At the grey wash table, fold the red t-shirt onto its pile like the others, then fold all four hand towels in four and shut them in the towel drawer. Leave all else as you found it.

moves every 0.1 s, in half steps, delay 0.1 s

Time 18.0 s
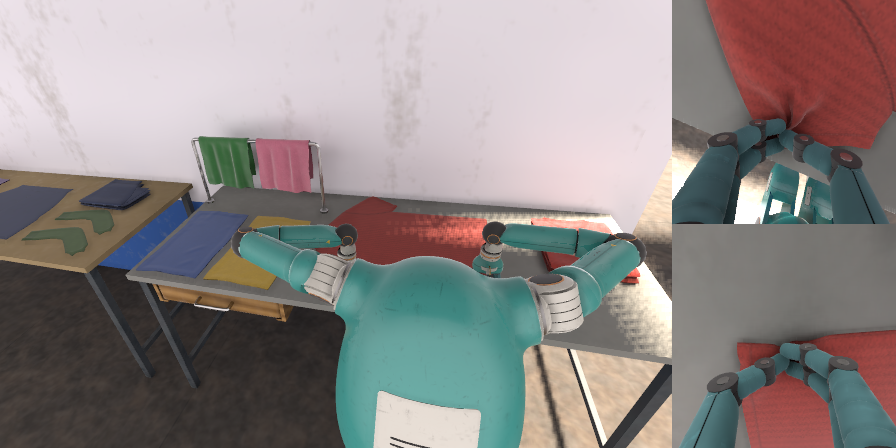C534 R614716465501600500403500524000t500497640i512504643m488508643e675647425 L502716466499600492598502519000t500503639i512494643m488495642e429651458

R496506501t500514493i500490496m500487495 Lt500489494i500513495m500510496
R494506501t500515492i500489495m500486494 L500506500t500488494i500513494m500510496
Lt500487493i500514494
R498506500t500515492m500485494 Lm500510495
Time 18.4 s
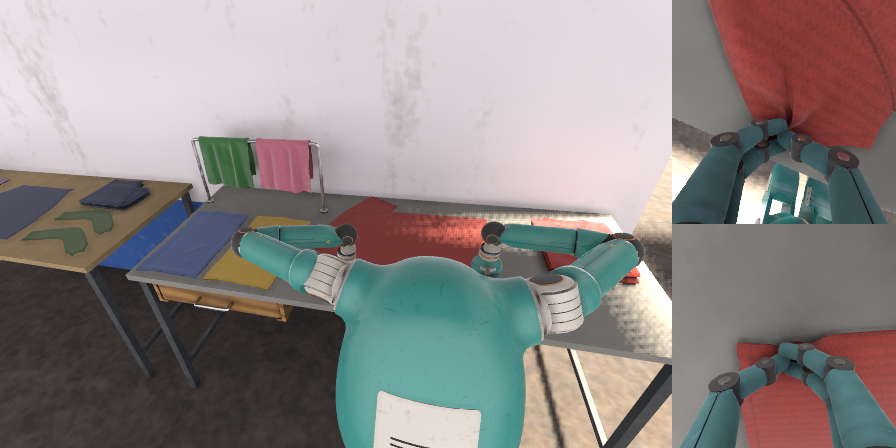C534 R613716466501600500403500524000t500498640i512502643m488507643e675647426 L502716466499600492598502519000t500502640i512495643m488498642e429651458

Ri500489495 L500504500m500511495
Lt500486492
Rt500513492i500488494m500490495 Li500514494
Rt500514492
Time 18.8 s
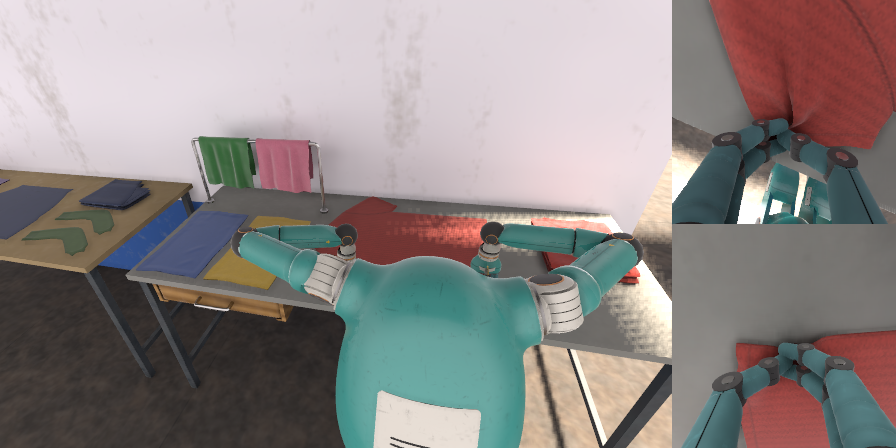C534 R613717466501600500403500524000t500501640i512502643m488500642e675647426 L502716466499600492598502519000t500501641i512497644m488498643e429651458

Ri500487494 Lm500512494
R500504500 Lt500485491i500514493
Rm500490495
hold
Li500514493
Rm500489495
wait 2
Rt500515491i500486493
hold
L502504500
R500502500 L502500500498502500500
R500498500 L500492500
R500492500 L500480502498504498500i500514493m500512494
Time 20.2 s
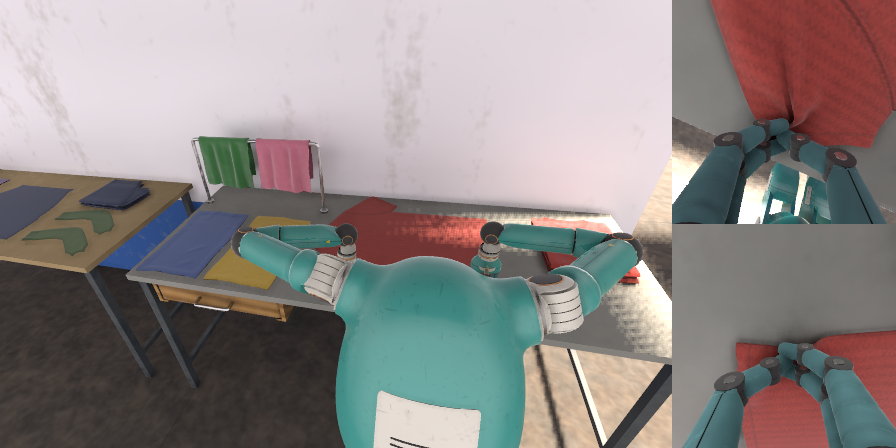C534 R613717466501600500403501524000t500501640i512502643m488500642e675647426 L503715466499600491598502518000t500501641i512498643m488498643e429651459

R500486502m500489494 L501468504498504498500t500485491
R501480504i500485493 L501460508496506499500m500513494
R503478506 L504456513495506497500
R503480508t500515491 L505456517495506497500t500485491i500512494
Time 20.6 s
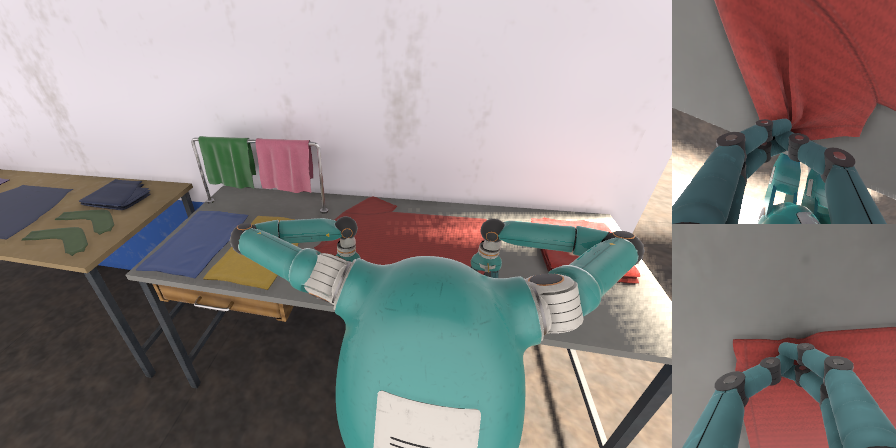C534 R613712466500600500403500524000t500501640i512502644m488499642e675645426 L503707468501599488599501514000t500500640i512500643m488499643e429646459

R502480510i500485492 L505458519496508499500i500513494m500513493
R501486506i500485492m500489494 L502474514
R500496502t500515490 Li500513493m500513493
Ri500484492 L500500500t500485491i500513493
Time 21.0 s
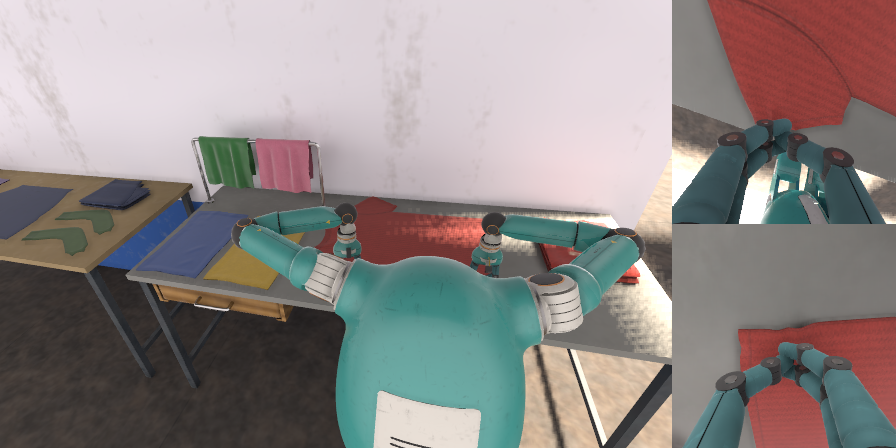C534 R613710468501600500403501524000t500502641i512502644m488499643e675644427 L503701471501599487599501511000t500499640i512500643m488500643e430644460

Rt500514491i500485493m500489495
R500500500t500508495i500490496m500494498 L500500500t500489493i500510494m500510495
Rt500503498i500495498m500499500 Lt500486491i500513493m500512494
Rt500501499i500497498m500501500 Lt500487492i500512494m500511494
Rt500496500i500501500m500504501 Lt500496497i500504498m500504498
Rt500488503i500508502m500511503 L500502500502498500500t500510502i500492502m500492502
Rt500484503i500511502m500514503 Lt500516504i500486503m500486503
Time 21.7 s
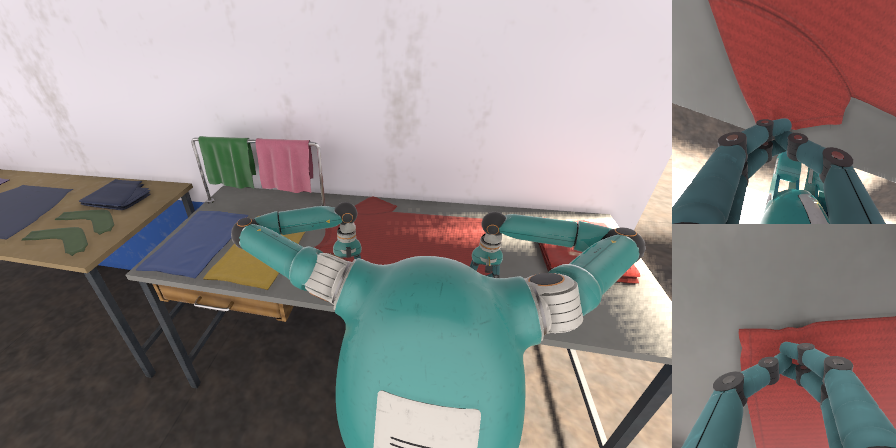C534 R613709468501600500403501524000t500498641i512505645m488501644e675644427 L504701471501599487599501511000t500500641i512498644m488498644e430644460

Rt500483504i500512502m500516504 L502502500502498502500t500516504i500486503m500486503
R498500500t500488502i500509501m500511502 L502502500502496502500t500516504i500486503m500486503
Rt500492501i500508500m500508501 L502502500t500509501i500491501m500491501
Rt500494501i500506500m500507500 L502504500502496500500t500508500i500492500m500492500
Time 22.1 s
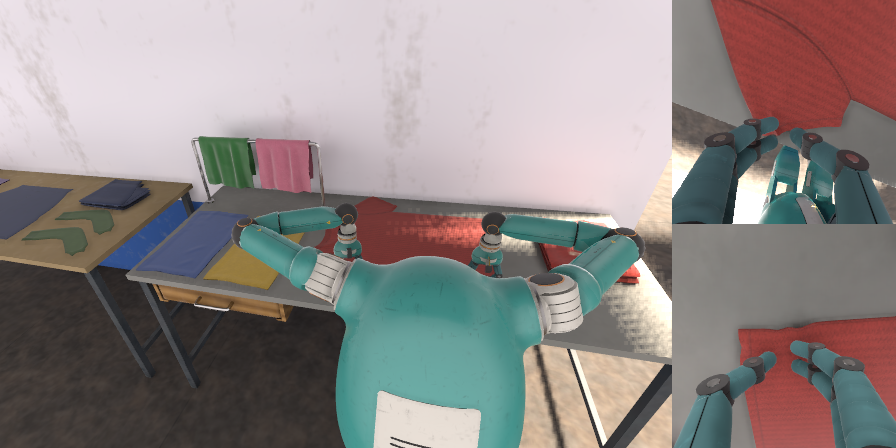C534 R613709468501600500403501524019t500481645i512517647m488517647e675644427 L504701471500599489599501513017t500518645i512483647m488483647e430645461

R500500502t500494501i500507500m500507500 L502506500502494502500t500507501i500493500m500494500
Rt500494500i500506500m500506499 L502506498502496502500t500507501i500493500m500493500
Rt500494500i500506500m500506500 L502506500502496502500t500506501i500493500m500493500
R498502500t500494500i500507500m500506500 L500508500502496502500t500506500i500494499m500494499
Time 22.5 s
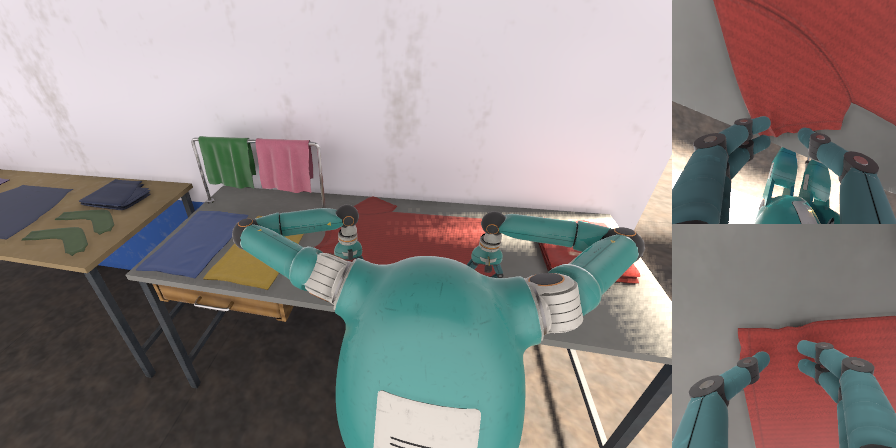C534 R613709468501600500403501524034t500474645i512524647m488525647e675644427 L504702471500600490598502517033t500526646i512475647m488475647e431646461

Rt500495500 L500508500502496500500t500505500i500495500m500495500
Rt500494500i500507499m500507499 L502508500502496500500t500507500i500494500m500493500
Rt500495500 L502508500502496502500i500494500
Rt500493500i500507499m500508499 L502510500502496502500t500508500i500492500m500492500
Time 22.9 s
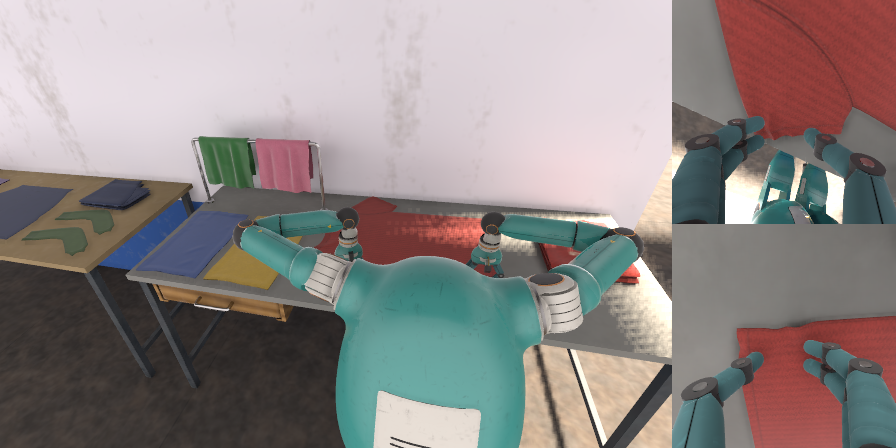C534 R613710468501600500403501524049t500466645i512532646m488532646e674644427 L505704471499600492598502521049t500534646i512468647m488468647e431647461

Ri500505500 L502510500504496501500t500505500i500495500m500495500
Rt500492500i500508500m500508500 L500510498504496501500t500508500i500492500m500492500
L500510498502496500500t500505500i500495500
R500502502t500493500i500508500m500507500 L502510500500496500500t500507500i500492500m500492500
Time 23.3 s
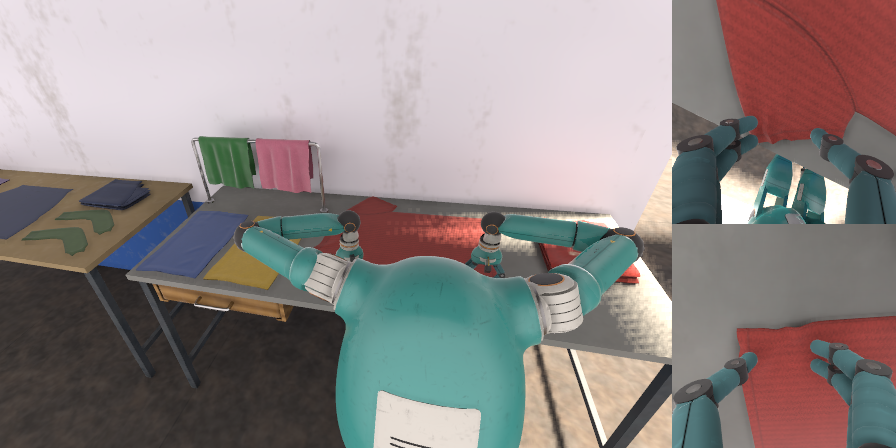C534 R613710468501600500403501524063t500459645i512539646m488540646e674644427 L505706470499600494597502523063t500541646i512461647m488461647e431648461

R500504502t500495500 L502512500m500495500
R500506500t500495500i500505500m500505500 L502514500t500506500i500494500m500495500
R500508500t500495500i500505500m500505500 L500516500t500505500i500495500m500495500
R500510500 L500516500t500504500
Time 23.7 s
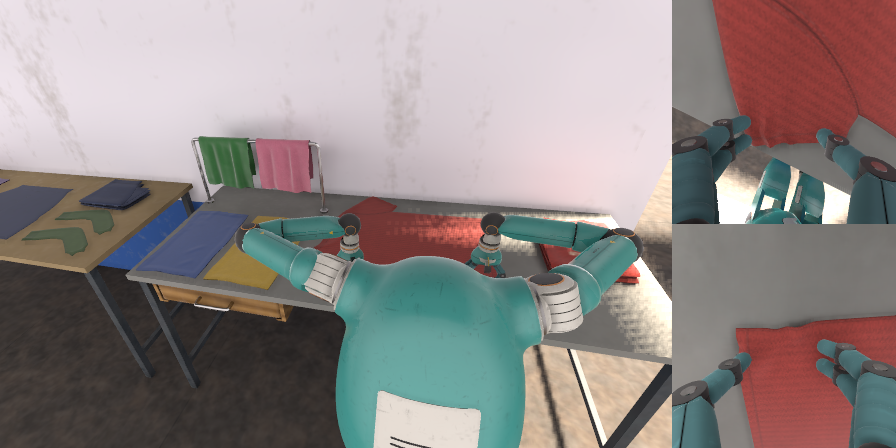C534 R613711468501600500403501524075t500453645i512545646m488545646e674645427 L505709470499600494597502524075t500547646i512454647m488455647e431650461

R500512500t500496500i500504500m500504500 L500516500t500504500i500496500m500496500
R500510500 L502514500
R500508500t500497500i500503500m500503500 L502512500i500497500m500497500
R500508500 L500510500
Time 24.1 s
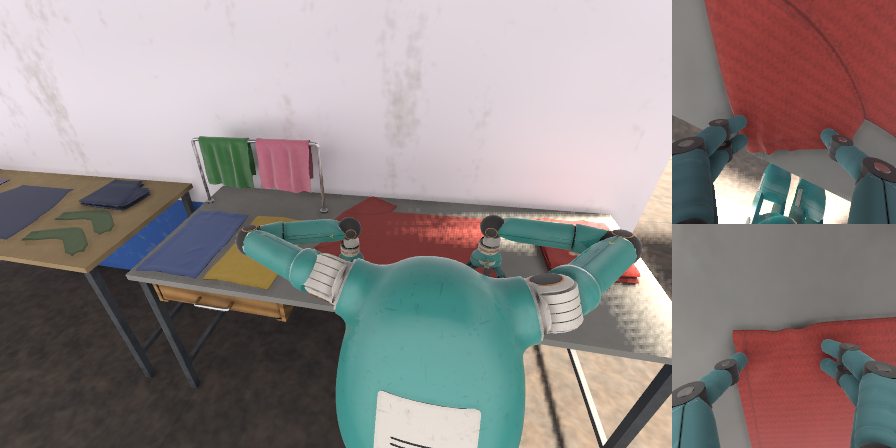C534 R613713468500600500403501524082t500450645i512549646m488549646e674646427 L505713470499600494597502524082t500550646i512451647m488451647e432652461

R500506500t500499500i500501500 L500508500t500501500
hold
R500502498 L500502500
hold
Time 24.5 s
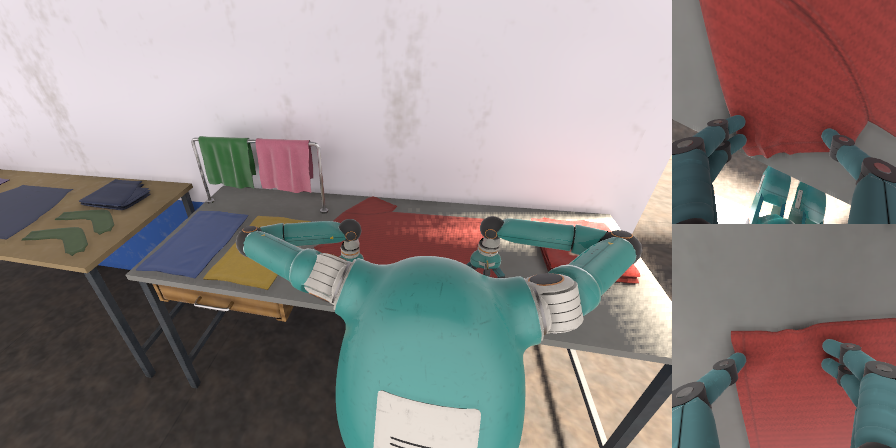C534 R613714468501600500403501524084t500449645i512550646m488550646e674646427 L505714470499600494597502524084t500551646i512450647m488450647e432653461

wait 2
L500502500
R500504500 L500504500
R500506500 L500504500
R500506500 L500504500
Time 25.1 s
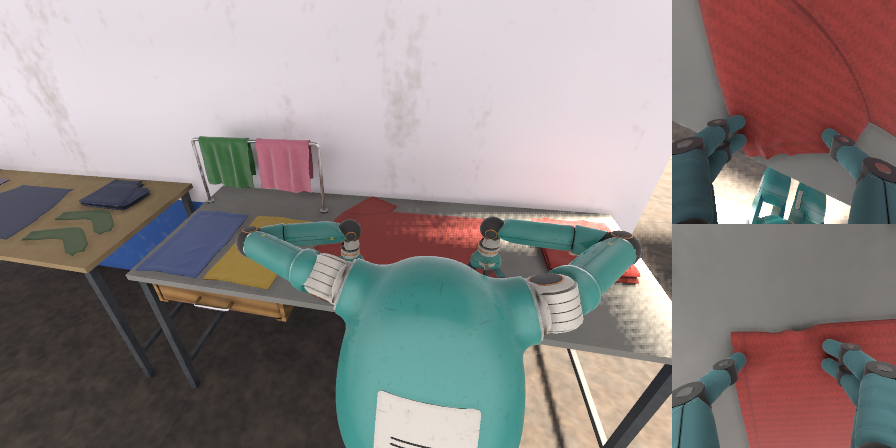C534 R613715468501600500403501524084t500449645i512550646m488550646e674647427 L505714470499600494597502524084t500551646i512450647m488450647e432653461

R500506502 L500506500
R500506500 L500506500
R500506500 L500506500
R500508500
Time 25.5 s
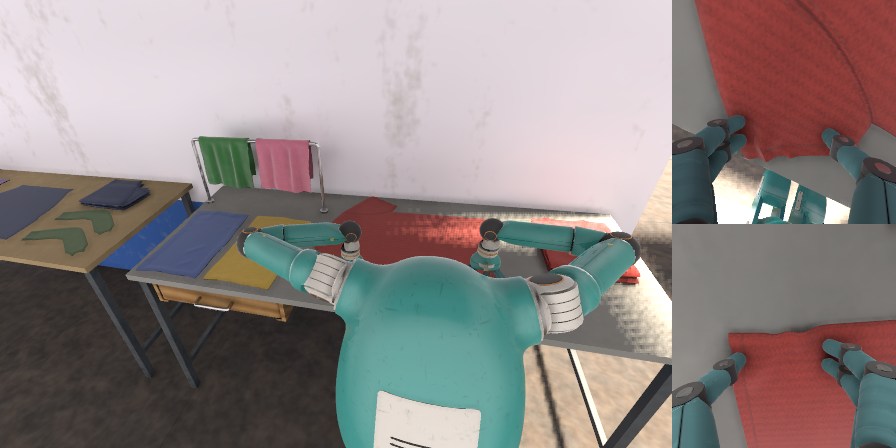C534 R613716468500600500403500524084t500449645i512550646m488550646e674647427 L505715470500600494597502524084t500551646i512450647m488450647e432654461

L500506500
R500506500500500500500
Rt500502500i500499500m500499500 L500504500500500502500t500498500m500501500
Lt500494500i500504500m500504500
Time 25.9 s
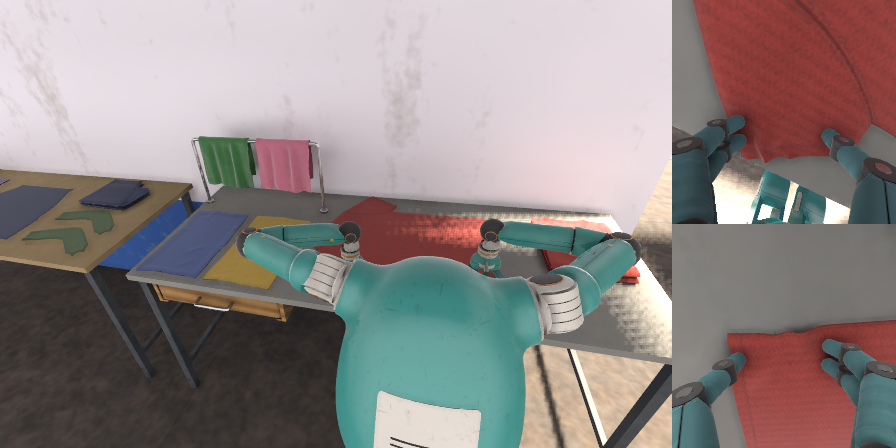C534 R613716468500600500403500524084t500448645i512550646m488550646e674647427 L505715470500600495597501524084t500551645i512449647m488450647e431654461

Rt500503500m500498501 Lt500490500i500507500m500507500
Ri500498501 L498506498t500489500i500508500m500507500
R500504500m500497501 Lt500486500i500510500m500509500
Rt500507500i500493500m500493500 L498504498t500490500
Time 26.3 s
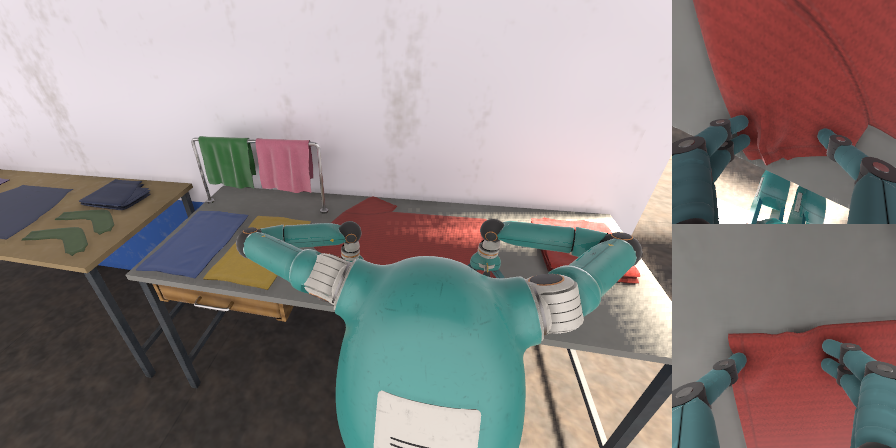C534 R613716468500600500403499524082t500450645i512549646m488549647e674647427 L506715470500600495597501524071t500544645i512455647m488456647e431654461

Rt500513500i500489500m500489500 Lt500492500i500507500m500506500
R502506500t500515500i500487500m500487500 L498506500t500494500i500505500m500505500
R502506500t500515498i500486499m500486499
Rt500511499i500487499m500487499 Lt500501500i500499500m500499500
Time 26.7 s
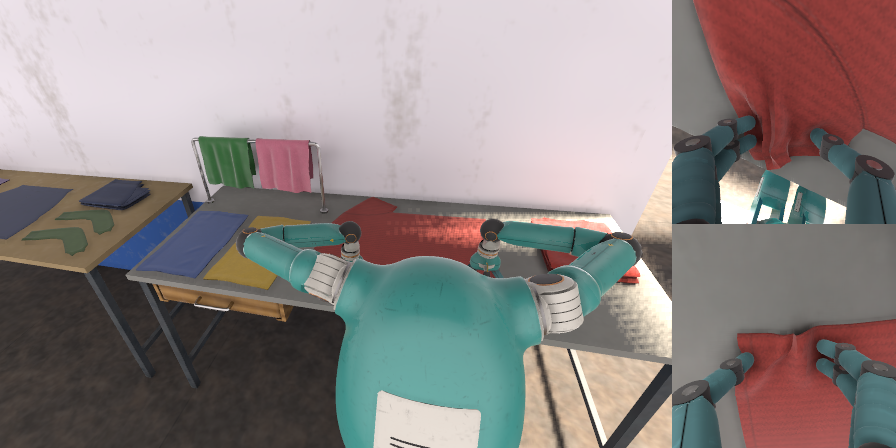C534 R613716468499600501403499524057t500464645i512539646m488539646e674647427 L506715470500600495597501524057t500537645i512462647m488464647e432654461

Lt500506500i500495500m500494500
Ri500493500m500493500 L498504498t500509500i500493500m500492500
Rm500495500 Lt500508500i500493500
Rt500500501 Lt500506500i500494500m500496500
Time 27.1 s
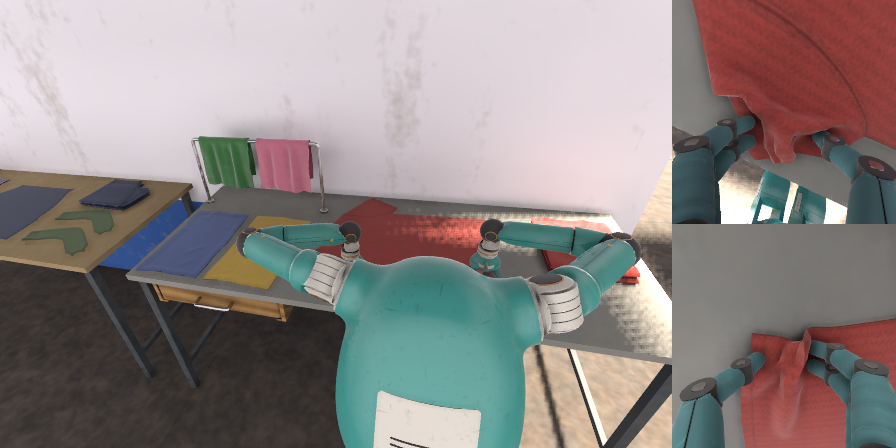C534 R613716468499600500403499524044t500470644i512531646m488532646e674647427 L505715470500600495597502524070t500545645i512457647m488457647e432654461

Rt500499501 Lt500504500
R502506500i500498501 Li500497500
Ri500499501m500499501 L500504500t500498501i500501500m500501500
Rt500494501i500503501m500503501 L500506500t500491500i500506500m500505500
Rt500489501i500510501m500509501 Lt500485499i500511499m500510499
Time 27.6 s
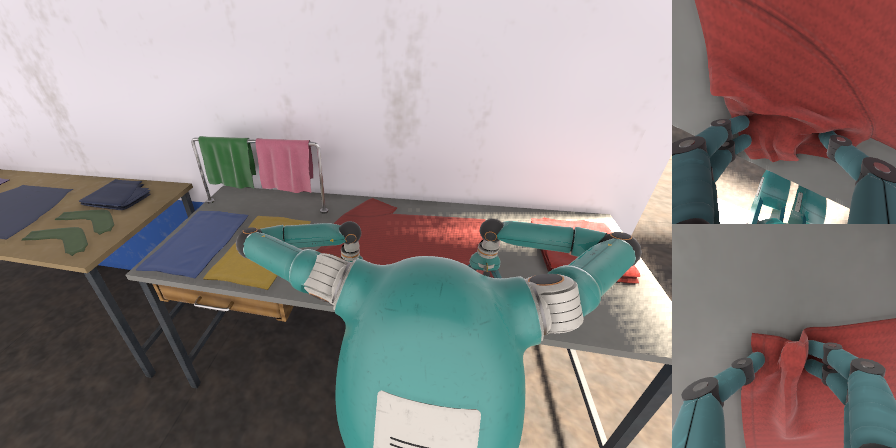C534 R613716468500600500403500524044t500469645i512530646m488531646e674647427 L506715470500600495597501524073t500547645i512455646m488457647e432654461

Rt500487500i500512500m500512500 L498506500t500482498i500513499m500512499
Rt500488500i500512500m500512500 Lt500486499
Rt500491500i500510500m500510500 Li500507500m500506500
Rt500494500i500508500m500507500 Lm500504500
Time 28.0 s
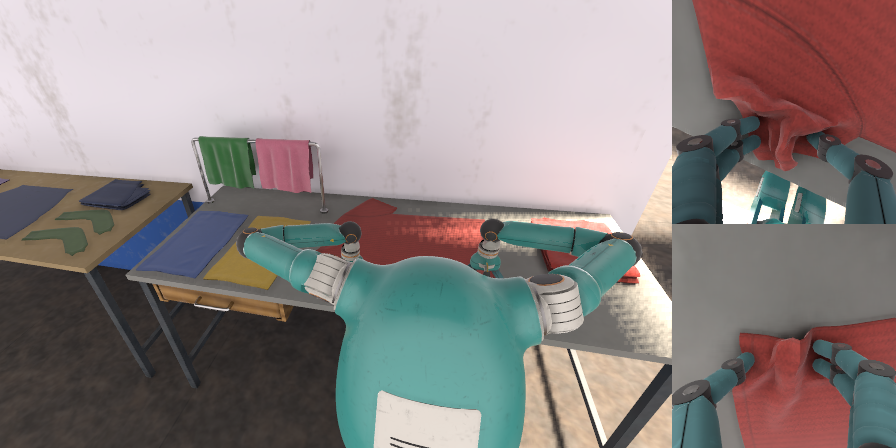C534 R613716468500600500403499524069t500456645i512542646m488542646e674647427 L506716470500600495597501524048t500532644i512467646m488468646e432654461

R502504500t500496500
Rt500501500i500499500m500499500 Lt500498500
R500506500t500510499i500491500m500492500 Lt500503501i500497501m500497501
Rt500519498i500484499m500484499 Lt500508501i500492501m500492501
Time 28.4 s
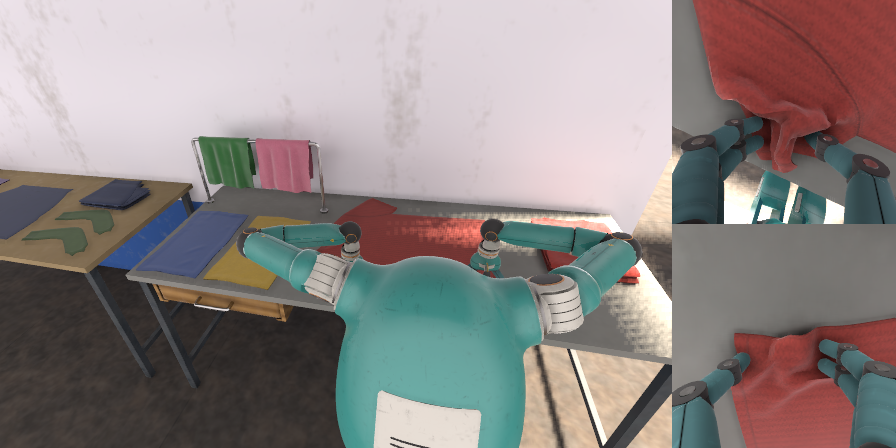C534 R613716468500600500403500524067t500459645i512543646m488543646e674647427 L506715470500600495597502524046t500532644i512468646m488469646e432654461

Rt500524496i500480498m500480498 Lt500510501i500490501m500489500
Ri500483498m500483498 Lt500510501i500490501m500490500
Rt500509499i500488499m500489499 Lt500508501i500492500m500492500
R502506500t500502501i500493500m500494500 Lt500506501m500498500
